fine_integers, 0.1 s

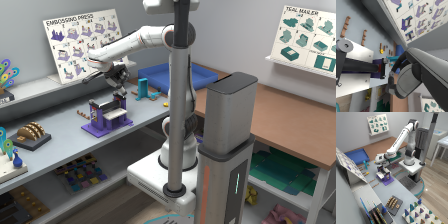R 491 -88 161, -30 -47 -83, 83 -56 1, 8, tips 24 46 154, 25 85 156, 9 64 89, -14 61 80, -31 60 72. Base. Camera -752 971 889, 60 -66 -46, -73 -68 2
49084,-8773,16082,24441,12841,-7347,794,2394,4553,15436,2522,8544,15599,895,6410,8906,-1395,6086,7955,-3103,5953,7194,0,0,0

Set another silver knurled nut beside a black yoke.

48401,-7981,15705,24635,12715,-7524,0,2523,5381,15124,2624,7755,15279,896,6339,8975,-1450,6086,7955,-3041,5933,7244,0,-1,1
